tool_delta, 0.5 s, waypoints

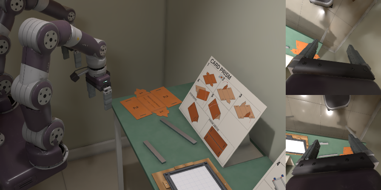R -168 801 1130, 0 100 0, -65 0 76, 94. L -328 809 1459, 0 100 0, -65 0 76, 94. Base. Camera 1058, 0 57 82, 100 1 0

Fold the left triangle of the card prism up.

R495502501500501500500 L495502503500501500500 B602547467
